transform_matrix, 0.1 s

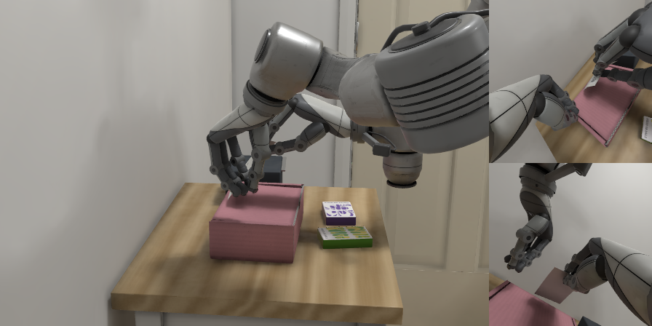R 540 -167 166, 77 -17 -62, 60 -13 79, 0, tips 17 44 134, 26 55 135, 7 57 135, -11 52 130. L 578 -68 130, -14 -5 -99, -79 61 8, 0, tips 18 -44 133, 25 -55 135, 7 -54 135, -11 -55 131. Camera 645 935 449, -6 -96 -27, -100 6 0
right matrix: 0.219 0.601 0.769 0.540 0.976 -0.134 -0.173 -0.167 -0.001 0.788 -0.616 0.166; gripper: 0.000; thumb: 0.017 0.044 0.134; index: 0.026 0.055 0.135; middle: 0.007 0.057 0.135; ring: -0.011 0.052 0.130
left matrix: -0.598 -0.789 -0.140 0.578 -0.792 0.609 -0.045 -0.068 0.121 0.084 -0.989 0.130; gripper: 0.000; thumb: 0.018 -0.044 0.133; index: 0.025 -0.055 0.135; middle: 0.007 -0.054 0.135; ring: -0.011 -0.055 0.131

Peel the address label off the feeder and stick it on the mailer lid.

right matrix: 0.219 0.601 0.768 0.541 0.976 -0.134 -0.173 -0.167 -0.001 0.788 -0.616 0.165; thumb: 0.015 0.057 0.129; index: 0.023 0.048 0.132; middle: 0.006 0.053 0.132
left matrix: -0.598 -0.789 -0.140 0.577 -0.792 0.609 -0.045 -0.068 0.121 0.084 -0.989 0.130; thumb: 0.018 -0.047 0.133; index: 0.025 -0.053 0.135
